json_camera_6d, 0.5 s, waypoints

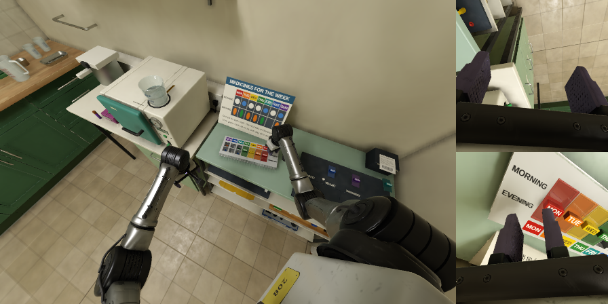R 252 -7 861, 0 49 87, -91 36 -21, 27. L -180 107 675, 0 50 87, -74 58 -34, 94. Base. Camera 1714, 0 -50 -87
{"right": {"position": [0.252, -0.007, 0.861], "rotation": [0.416, 0.791, -0.448, -0.909, 0.360, -0.209], "gripper": 0.027}, "left": {"position": [-0.180, 0.107, 0.675], "rotation": [0.671, 0.641, -0.372, -0.741, 0.581, -0.335], "gripper": 0.094}, "base": [0.000, 0.000, 0.000]}

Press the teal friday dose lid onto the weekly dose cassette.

{"right": {"position": [0.391, 0.018, 0.842], "rotation": [-0.155, 0.856, -0.493, -0.988, -0.132, 0.080], "gripper": 0.027}, "left": {"position": [-0.180, 0.107, 0.675], "rotation": [0.671, 0.642, -0.371, -0.741, 0.581, -0.336], "gripper": 0.094}, "base": [0.000, 0.000, 0.000]}
